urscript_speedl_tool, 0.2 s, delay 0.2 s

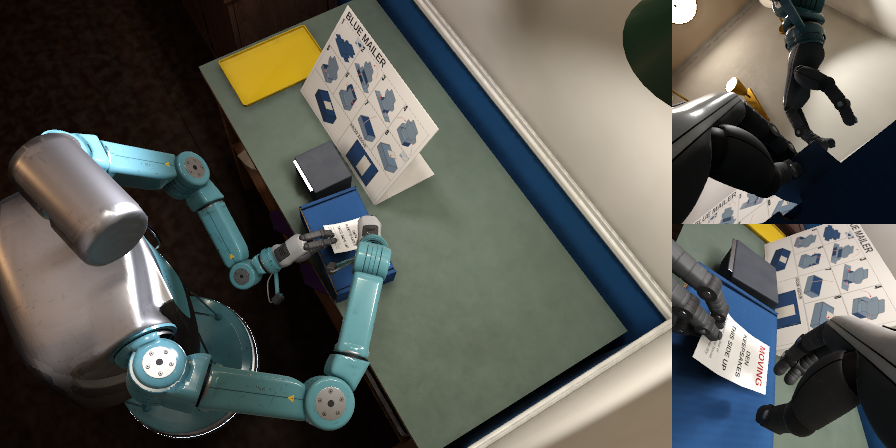R 89 1271 483, 10 99 3, 4 -3 100, 36, tips 15 22 125, 21 72 125, 4 72 125. L 0 1296 501, 89 26 38, -24 96 -11, 0, tips 16 -42 122, 21 -50 125, 6 -52 125. Base. Camera 1407, 1 92 39, 100 -1 0

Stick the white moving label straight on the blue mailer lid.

speedl(in_tool([-0.056, 0.021, 0.005, -0.05, -0.03, -0.69]), a=5) # right
rq_move(160) # right
set_thumb([0.000, 0.000, 0.000]) # right
set_index([0.000, 0.000, 0.000]) # right
set_middle([0.000, 0.000, 0.000]) # right
speedl(in_tool([0.000, 0.000, 0.000, 0.00, 0.00, 0.00]), a=5) # left
rq_move(255) # left
set_thumb([0.000, 0.000, 0.000]) # left
set_index([0.000, 0.000, 0.000]) # left
set_middle([0.000, 0.000, 0.000]) # left
set_base([0.000, 0.000, 0.00])
